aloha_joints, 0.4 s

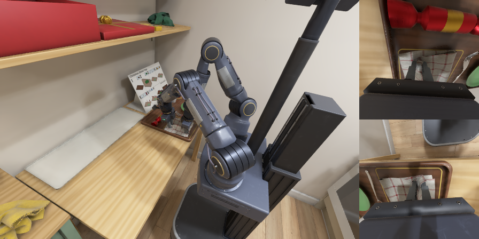R joints -35 50 -28 130 -48 13 62, 335 -178 788, 5 -20 -98, -1 98 -20, 11. L joints -40 76 -9 68 11 49 -151, 452 -176 789, -16 -21 -96, 0 -98 21, 16. Torso joints 509. Base. Camera 124 631 1472, 26 -77 -58, -91 -39 11
[-0.690, 1.323, -0.162, 1.180, 0.190, 0.856, -2.635, 0.15, -0.620, 0.876, -0.496, 2.269, -0.840, 0.235, 1.081, 0.10, 0.509, 0.000, 0.000, 0.000]

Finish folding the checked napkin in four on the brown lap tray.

[-0.700, 1.326, -0.175, 1.173, 0.181, 0.874, -2.620, 0.15, -0.605, 0.867, -0.482, 2.270, -0.838, 0.223, 1.074, 0.14, 0.509, 0.000, 0.000, 0.000]
